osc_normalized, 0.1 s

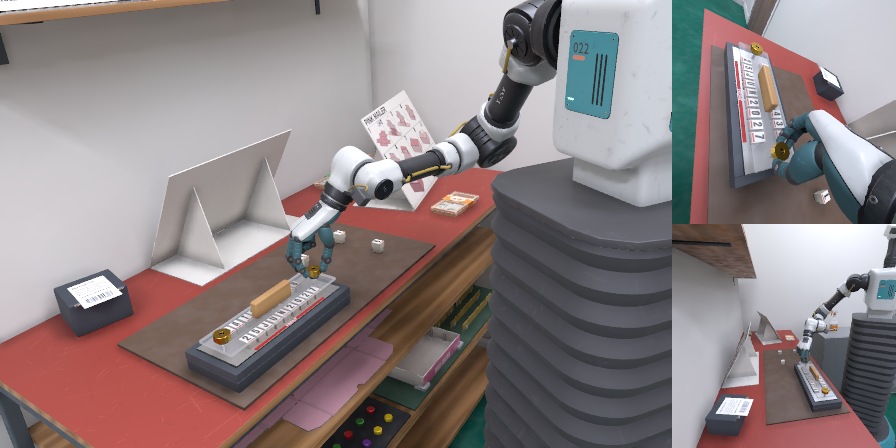R 377 -386 89, -1 1 -100, 100 -5 -1, 22, tips 15 30 124, 24 67 125, 6 66 124, -10 41 57, -21 40 52. Base. Camera 641 618 637, -28 -87 -40, -94 33 -7

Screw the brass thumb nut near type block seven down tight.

[0.000, 0.000, 0.000, 0.002, 0.002, -0.333, 0.86, 0.000, 0.000, 0.000, 0.000, 0.000, 0.000, 0.000, 0.000, 0.000, 0.000, 0.000, 0.000, -0.003, 0.008, -0.007, 0.000, 0.000, 0.000]
